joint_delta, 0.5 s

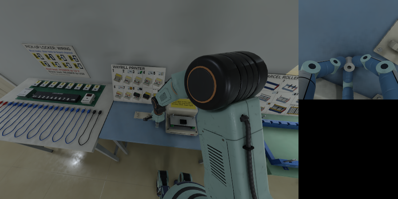R joints -25 30 114 -8 27 32, 379 191 20, 0 0 -100, 100 -1 0, 12, tips 0 -13 146, 13 8 146, -12 6 146. Torso joints 250. Base. Camera 50 217 692, 63 6 -78, 9 -100 0

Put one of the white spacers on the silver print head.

R510428503517567472488t500507496i490494495m510495494 B500500500
